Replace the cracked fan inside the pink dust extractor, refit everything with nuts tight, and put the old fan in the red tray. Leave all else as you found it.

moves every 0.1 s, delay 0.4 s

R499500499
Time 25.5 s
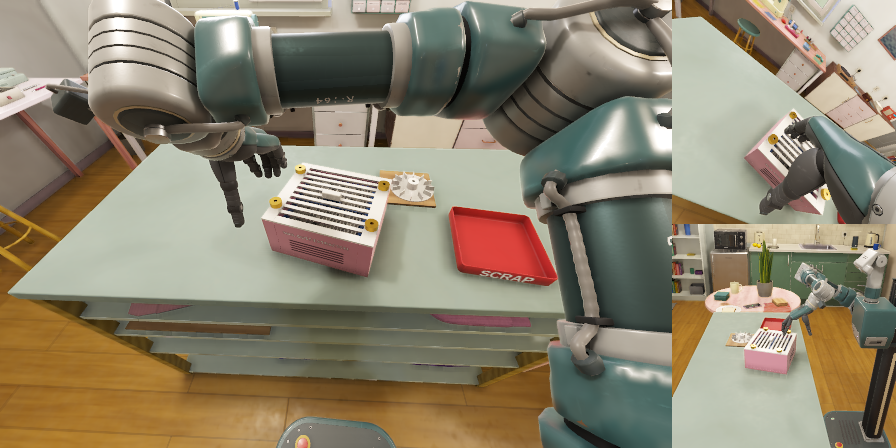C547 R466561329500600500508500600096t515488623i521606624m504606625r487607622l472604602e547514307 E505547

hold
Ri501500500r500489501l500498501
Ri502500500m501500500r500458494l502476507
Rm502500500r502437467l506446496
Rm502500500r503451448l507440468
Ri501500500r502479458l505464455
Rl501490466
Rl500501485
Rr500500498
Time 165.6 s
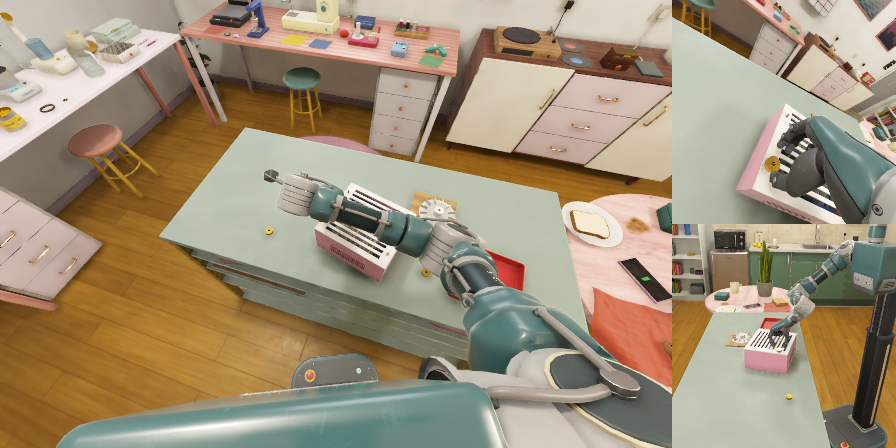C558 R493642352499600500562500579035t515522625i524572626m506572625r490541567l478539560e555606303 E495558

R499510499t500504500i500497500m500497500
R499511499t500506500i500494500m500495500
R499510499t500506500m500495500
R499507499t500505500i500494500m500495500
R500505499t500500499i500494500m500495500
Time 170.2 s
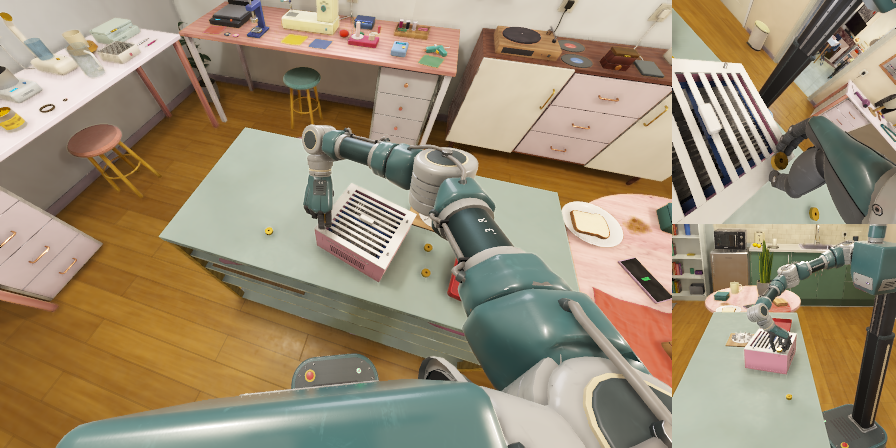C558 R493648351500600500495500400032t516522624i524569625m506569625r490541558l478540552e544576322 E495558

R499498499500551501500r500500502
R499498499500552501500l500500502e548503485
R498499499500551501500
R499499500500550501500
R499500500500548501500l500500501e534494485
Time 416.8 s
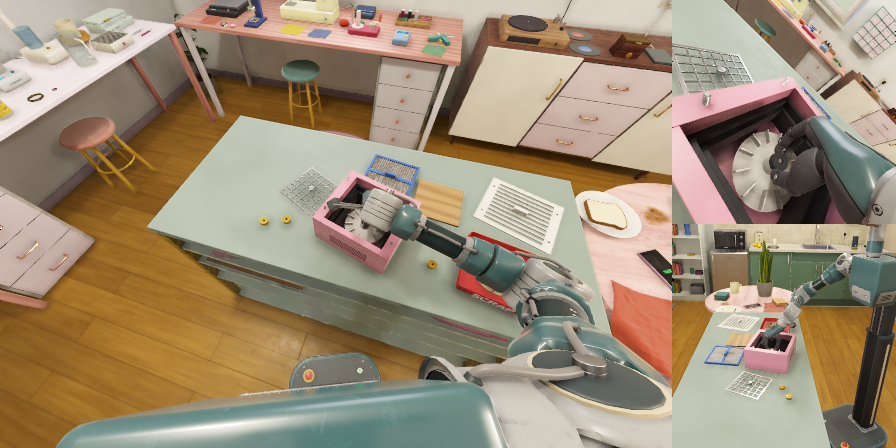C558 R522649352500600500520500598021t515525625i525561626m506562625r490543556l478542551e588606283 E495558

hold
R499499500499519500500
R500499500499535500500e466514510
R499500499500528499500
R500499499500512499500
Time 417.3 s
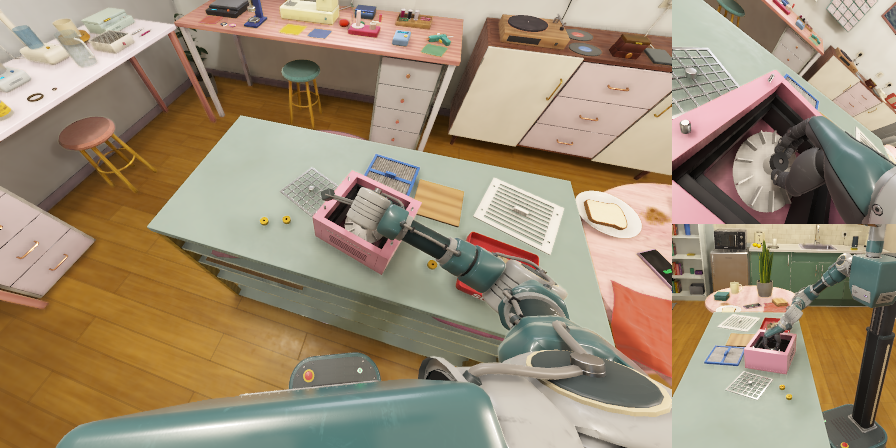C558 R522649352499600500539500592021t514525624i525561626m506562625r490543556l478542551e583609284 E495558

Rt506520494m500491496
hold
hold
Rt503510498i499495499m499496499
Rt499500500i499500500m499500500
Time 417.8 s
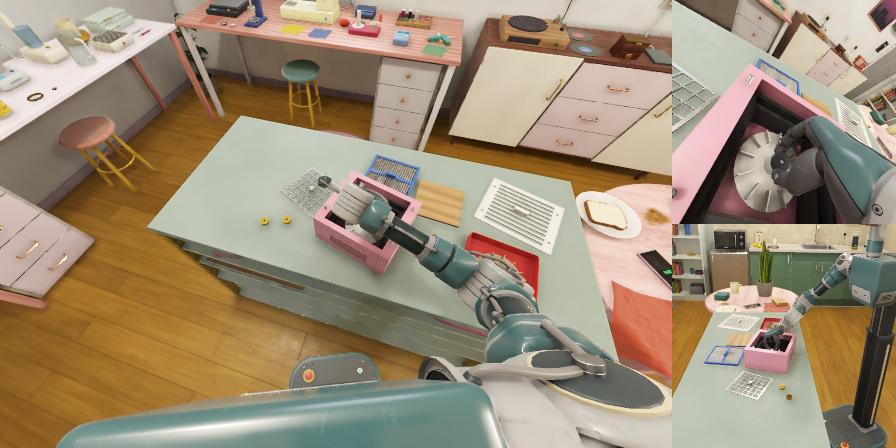C558 R523649351500600500568500573020t514526624i524560626m506563625r490543556l478542551e574613287 E495558

R500498499t500499500i500501500m500501500
Rt500499500i500502500m500502500
Rt500499500i500502500m500502500
Rt500498500i500503500m500503500
Rt500493499i500511499m500508500r500498504l501498502
Rt500494499r500499503l500499503
Rt500498500i499507500r500498507l501498505
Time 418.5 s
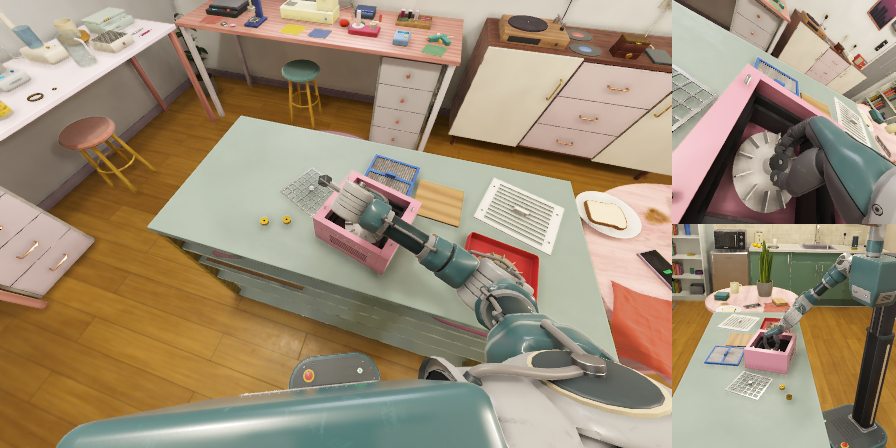C558 R523649352500600500568500573025t515523625i525562626m506565625r490543556l478542551e574613287 E495558

R498500499500497500500t501504500i499500500m500499500l500499504
R498500499500480500500m500499500r500500504l500500502
R499500498501461500500r500500502l500500502
R500500497501451500500r500500502e548474488
R499500497500449500500t500502500i500498500m500498500r500499502l501499503
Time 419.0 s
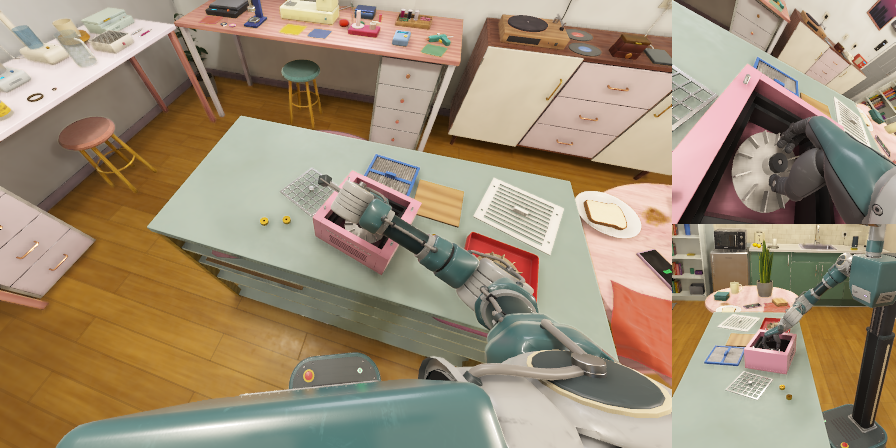C558 R523649352500600500567500574039t515519624i524573625m506572625r490541563l478540556e574613287 E495558

R498500498500450500500t500504500i500496500m500495500
R497499499501453500500t500504500i500496500
R498499499501469501500t500504500i500495500m500495500
R499499499501488501500t500499500i500495500m500495500
Ri500495500m500495500
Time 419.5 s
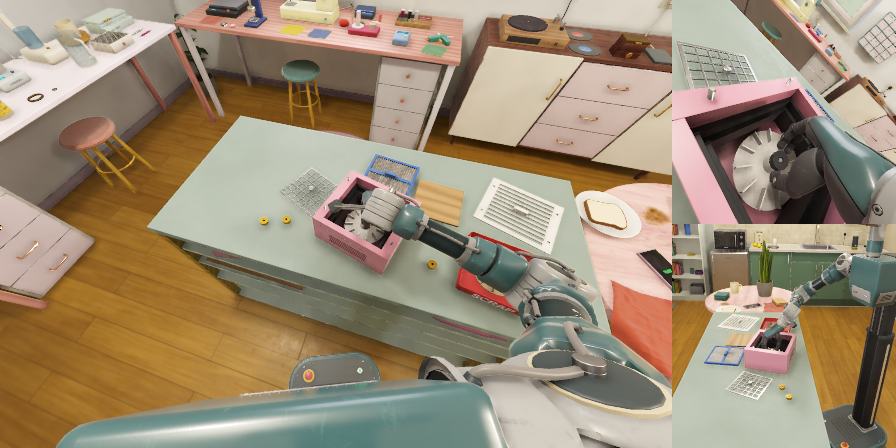C558 R522650351501600499492501600031t515523624i524569625m506569625r490540566l479539560e594601282 E495558

Ri500495500m500499500
Rt500503499i500499499m500499499
R500500499500499500500t500508499i499498499m500497499r500501499l500500498
Rt500509499m500496499r500500497l501500497
R499499499i499497499
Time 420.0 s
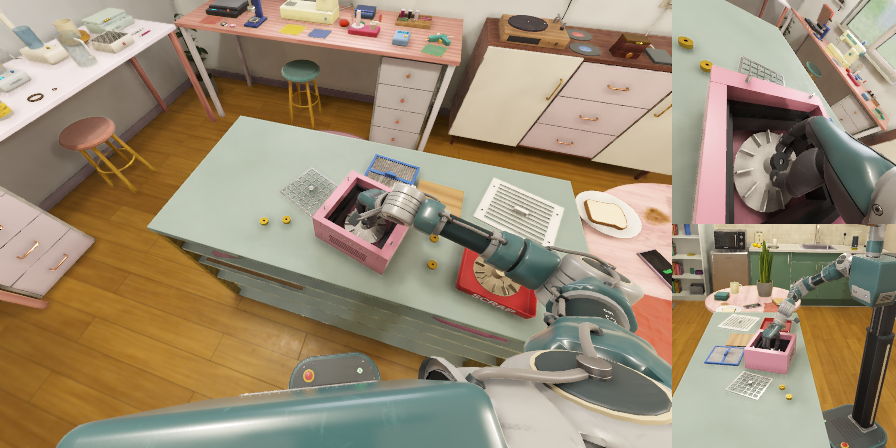C558 R522650351500600500465500594025t515523624i524563626m506564626r490540566l479539560e599596281 E495558

R499499499500503500500t500510498i500495499m500495498r500500497l501501497e500498501
R500499499500517500500t500512497i499493498m499493497r500500497e493507502
R500499500500532500500t501513497r500500497l501500498
R500499500500539500500t501513497i499493498m500492497r500500497l500500498
R501499500500538500500t503514496m500492497l500500498
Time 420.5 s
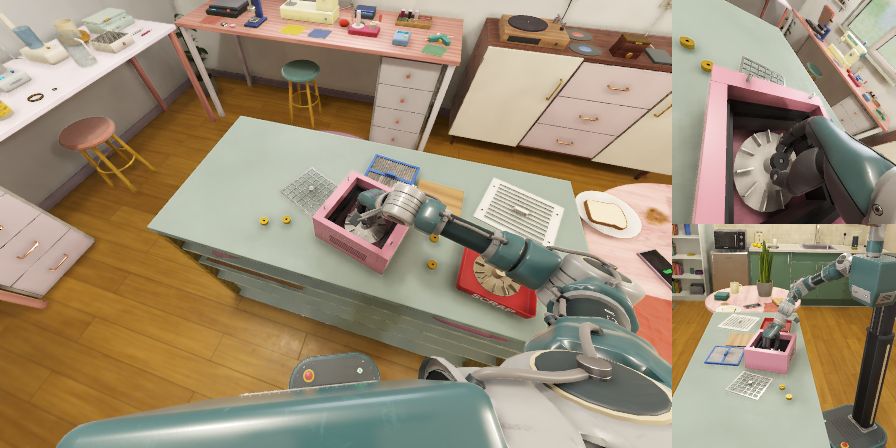C558 R522650351500600500466500594023t515526624i524563625m507564625r490540563l479539557e599596281 E495558

R501499499500525500500t504516496i499494498m500491497r500501497l500501498
R501499499500511499500t506518495i499494498m499490496l500501498
Rt506519495i498493498m499489496
Rr500501499l500501499
Rt506519495l500501499
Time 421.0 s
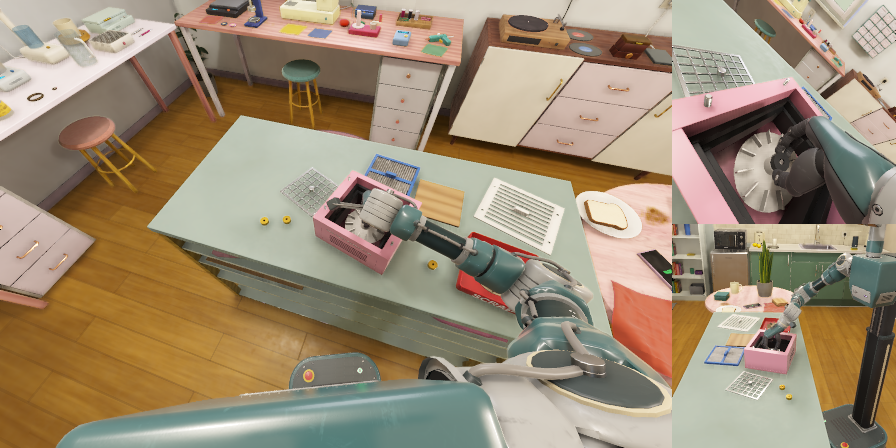C558 R523649351499600500522500597021t512526624i524561625m507564625r490540559l479540553e589606283 E495558

hold
R501499499500503500500t507519495m499489495r500501499
R501499499500519500500e485507506
R501499499499533500500
R500499499499526499500
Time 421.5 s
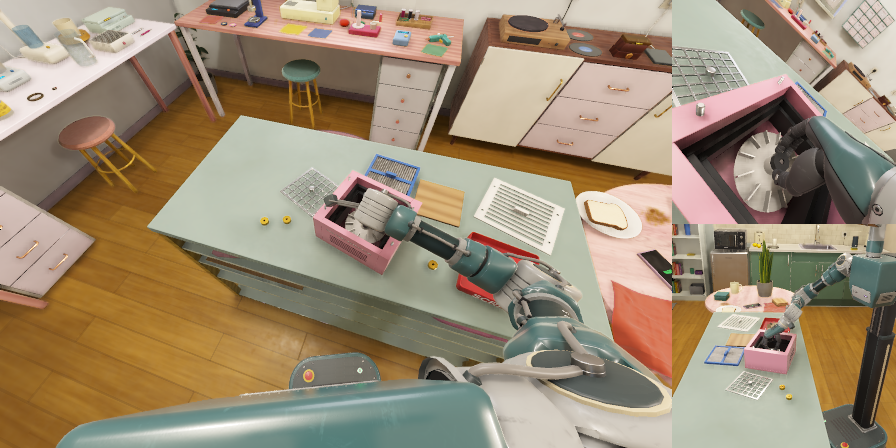C558 R523649351500600500525500597021t513527624i524561625m507564626r490541557l478541551e588607283 E495558

R501500498500511499500
R502500498500503500500t509519495m499487495r499501499
hold
hold
R501500498499513499500
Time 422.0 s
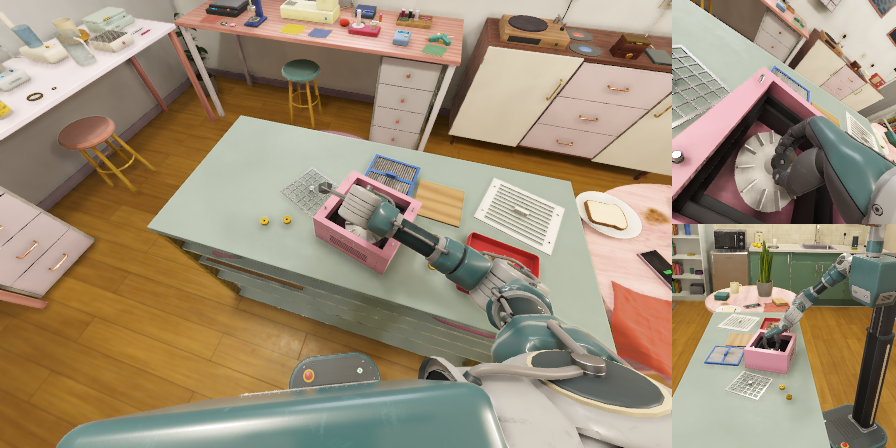C558 R523649351500600500556500583021t512527624i524560625m507565626r490542556l478542551e579612285 E495558

R501500498499524499500
R501500498499520499500
R501500498500509500500t511519494m499488495
R501500498500503500500
Ri498491497m499492497
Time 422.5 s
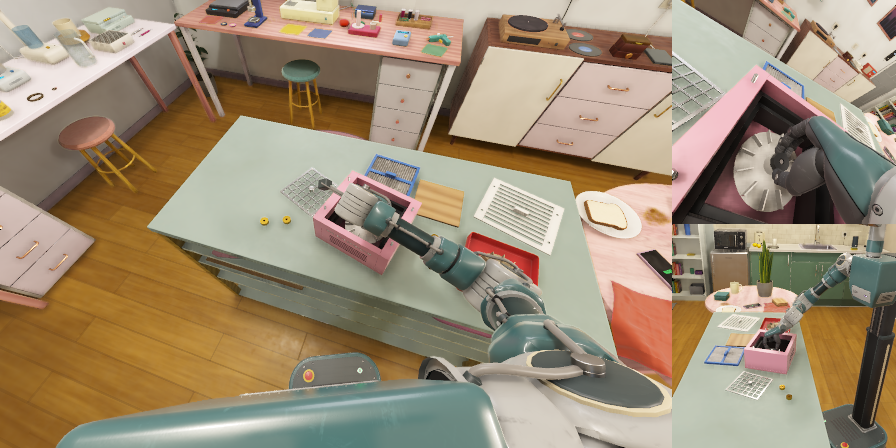C558 R522649351499600500565500576021t513527624i524561625m506564625r490543556l478542551e576613286 E495558

hold
hold
R498499500t505510498i499495499m500497499
R498498500t501500500i501500500m501500500
Rt500499500i500501500m500501500
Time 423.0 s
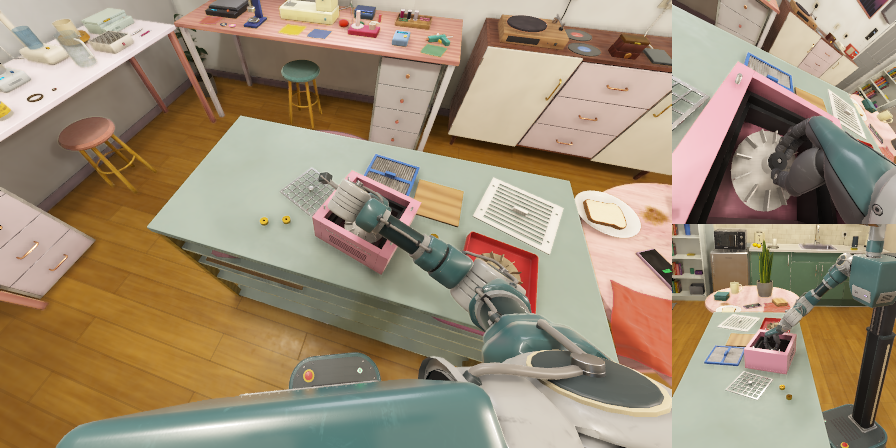C558 R523649351500600500575500566020t515526624i523562625m505560624r490543556l478542551e571615287 E495558

Rt501499500i500502500m500501500
Rt501499500i499502500m500502500
Rt501498500i500503500m500503500
Rt501493500i500508500m500511500r500499504l500499503
Rt500495500m501511500
Rt500498500i500505500m501507500r500498507l501498506
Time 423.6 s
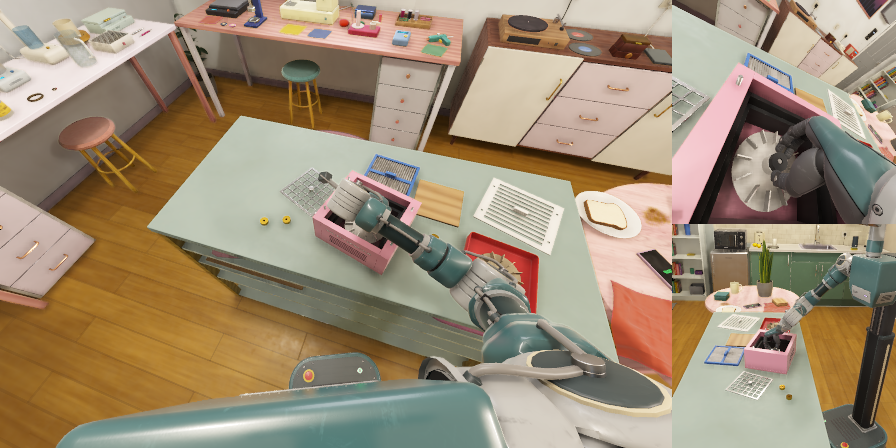C558 R523649351500600500575500566025t514524624i524565626m505563625r490543556l478542551e571615287 E495558

R500499499t500501500
R500494499t500502500m500499500r500501503l500500503
R499487499r500500502l500500502
R499479499r500500502e502493508
R497473501500499500500e508481519
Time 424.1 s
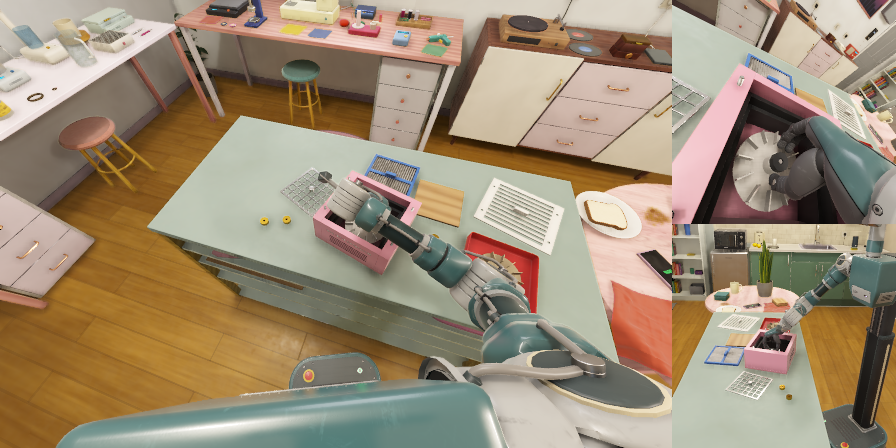C558 R523649351500600500575500566039t515519624i524573626m506574625r490541563l478539557e571615287 E495558

R495473503500499500500r500499501l501500501e517460533
R494475504500499500500r500499501e516455535
R493477506e508463528
R490479508499498500500t500503500i500498500m500498500e499473522
R486481511t500505499i500497499e493480519
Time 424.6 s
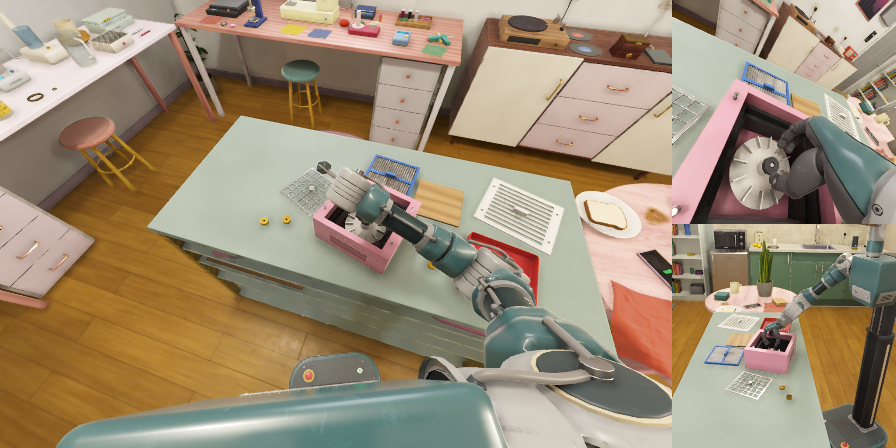C558 R522639352500600500574500567038t515520624i524573626m506573625r490541565l478539559e572611291 E495558

R483484513500497500500t500502500i500498500e488487516
R480487515t500505499i500497499m500498499e484491514
R479489517500497500500t500499500i500501500m500500501
R477492519i500501500m500500501
R475495520500498500500
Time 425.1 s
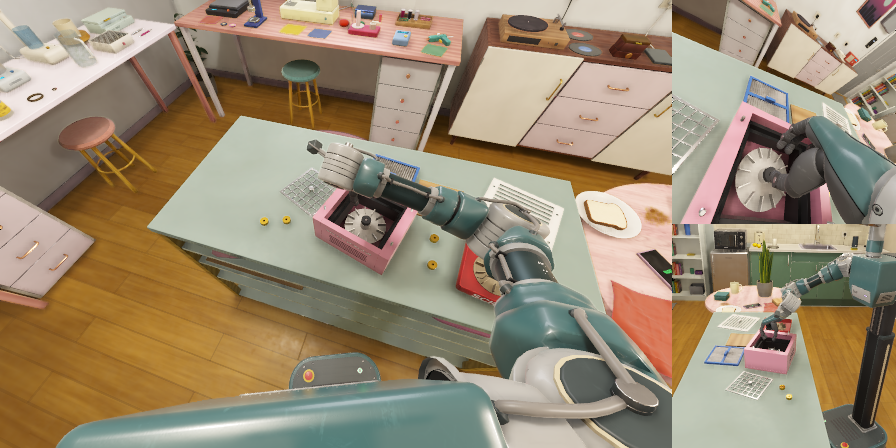C558 R516628358500600500572500569032t515524624i524570625m506571625r490540566l479539559e573592307 E495558

R472498522501497500500
R472499524501497500500
R473501523500498500500
R474503521500498500500
R475507519501497500500
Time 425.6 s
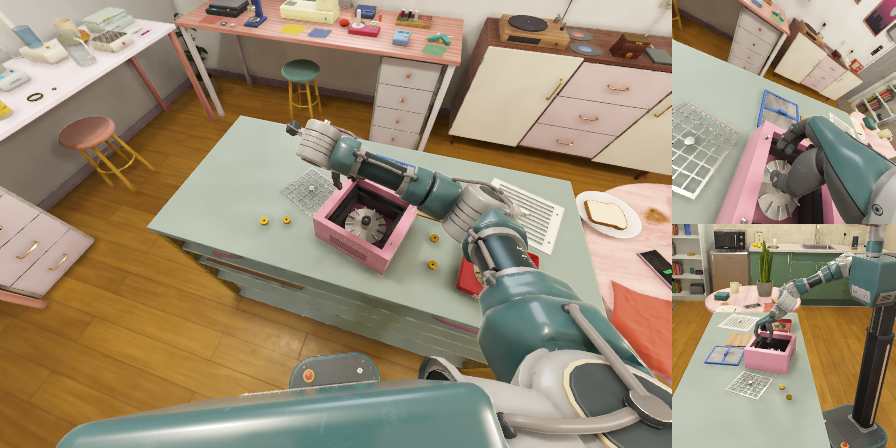C558 R505624367500600499570501572032t515523624i524571625m506571626r490540566l479539559e563589313 E495558

R476509519501497500500
R478511517501498500500
R480513515501498500500
R483516513501497501500
R485518512501497501500e481498500
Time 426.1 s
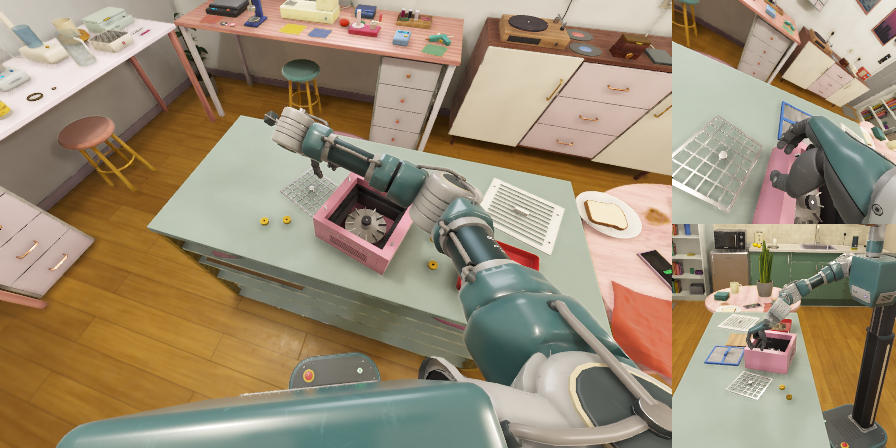C558 R491627381500600499566500575033t515523624i524571625m506571626r490540566l479539559e545586318 E495558

R488520510500498500500
R488522509500498500500
R490526506501497500500
R493527504501497500500
R496527502
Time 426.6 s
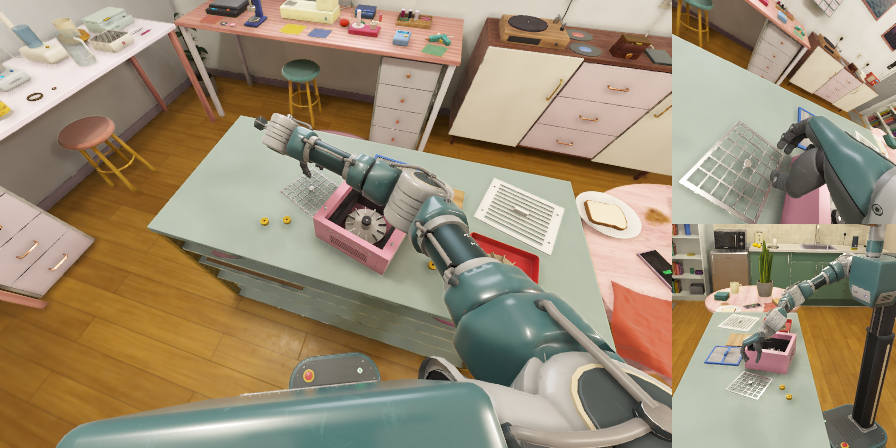C558 R483635388500600500562500578033t515523624i524571625m506571626r490540566l479539559e536586318 E495558

R497525501500498500500e489503497
R498519500e493499500
R499512499e496498500
R499506499501499500500e497498500
R499504499e497497500
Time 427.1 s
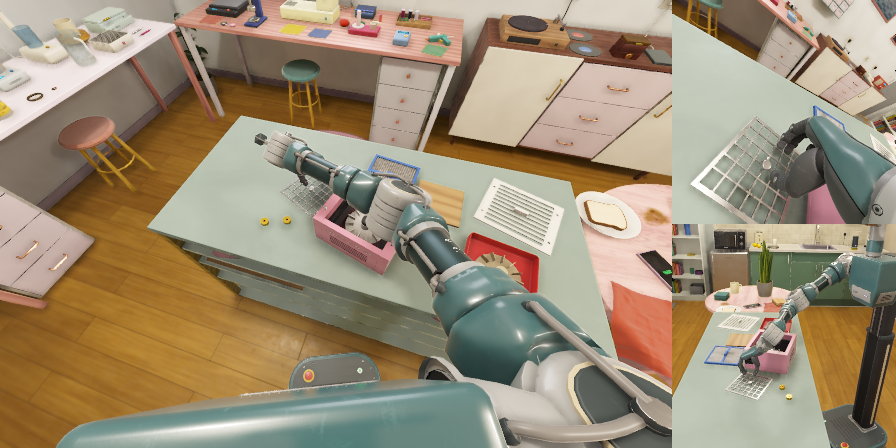C558 R479651391500600499559501581033t515523624i524571625m506571626r490540566l479539559e526589316 E495558

hold
hold
hold
hold
hold
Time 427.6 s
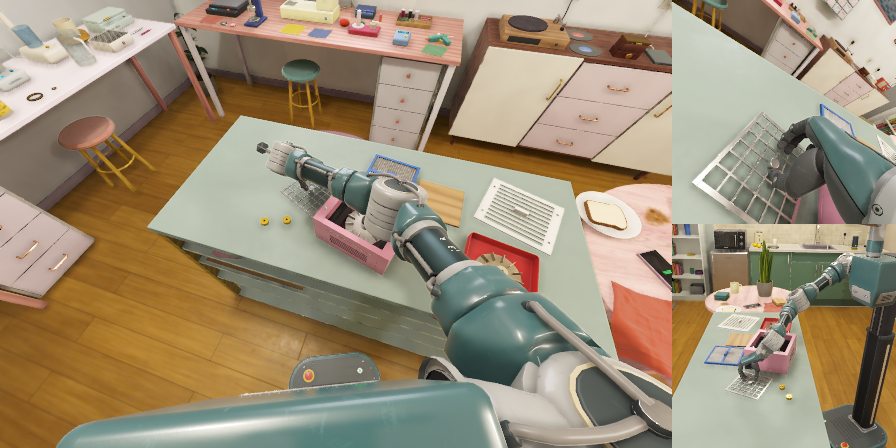C558 R479655392500600500558500582033t515523624i524571625m506571626r490540566l479539559e526588316 E495558

R501499498
hold
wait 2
R501504499t500504500i500496500m500494499
R502508499e497499500
R501510499i500496500m500494499e496498500
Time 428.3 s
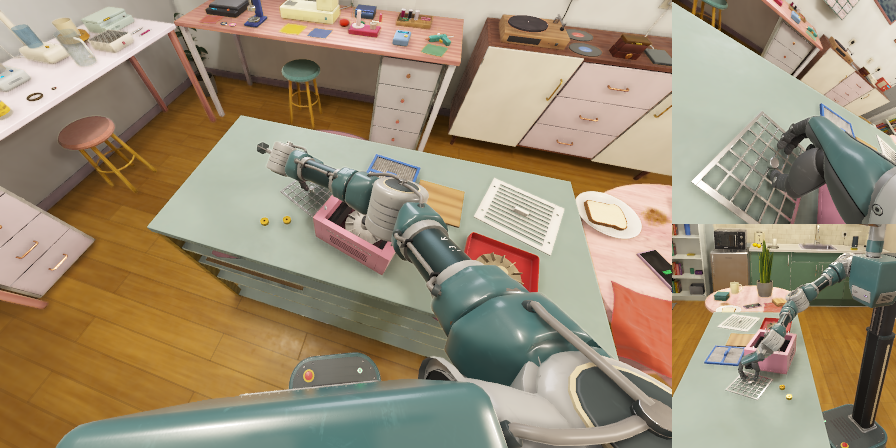C558 R479655391500600500558500582033t515523624i524571625m506571626r490540566l479539559e526588316 E495558

R500508499t500503500i500496500m500495500e494499500
R500507498i500496500e494500499
R499504498t500503500i500496500m500496500e495500498
Rt500503500i500496500m500495500
R500500499t500503500i500496500
Rt500503500i500495500m500495500
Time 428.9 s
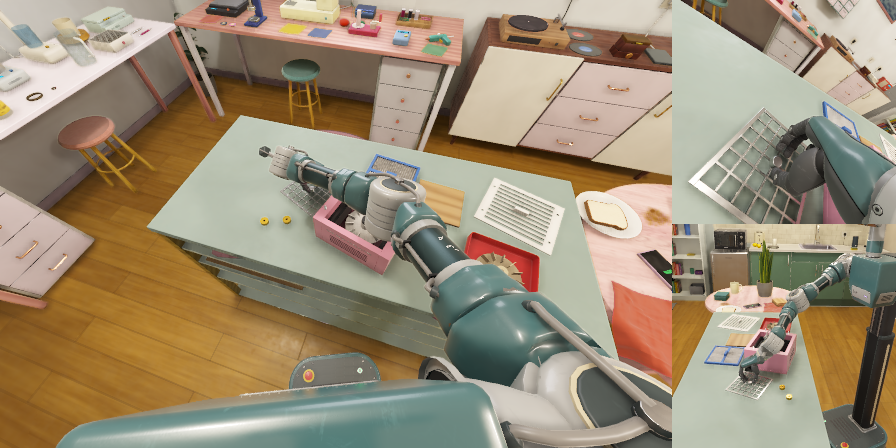C558 R480659391500600500558500582021t515528624i524565625m506562625r490540566l479539559e525587316 E495558

Rt500499500i500495500m500501500
Rt500501500i500499500m500499500
Rt500506499i499499499m500497499r500500499l500500499
Rt501509498i499498499m500496498r500500497l500500497
Rt500507498
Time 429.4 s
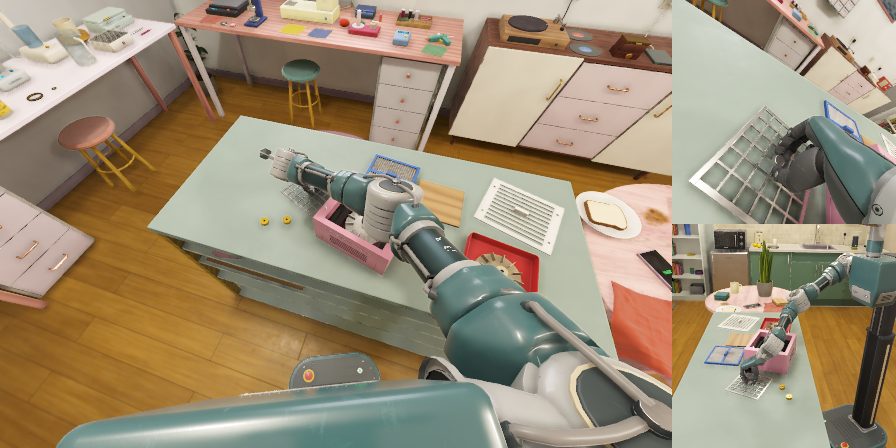C558 R480660391500600500558500582013t515530624i524560625m506558626r490540566l479539559e524588316 E495558

Rr500500497l501500497
Rr500500497
R500498499l501501498
R500494499r500501497l500501498
R500487499
R500475499
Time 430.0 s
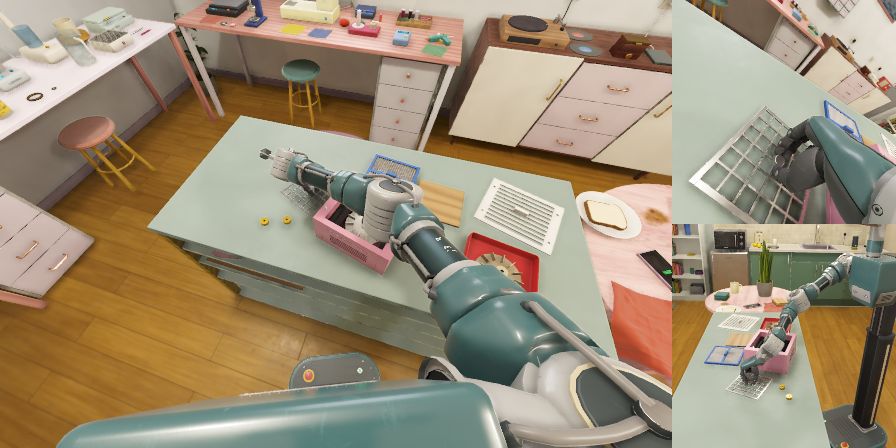C558 R480660391500600500558500582012t515531624i524559626m506557625r490540562l479539556e524588316 E495558

R500464498500499500500r500501498l500501499
R500453498t501507499i499496499l500501498
R502448497500498500500t501508498i499496498
R503450496500497500500t501509497m499496498r500501499e517479510
R504459495499497500500r500501499e515481508
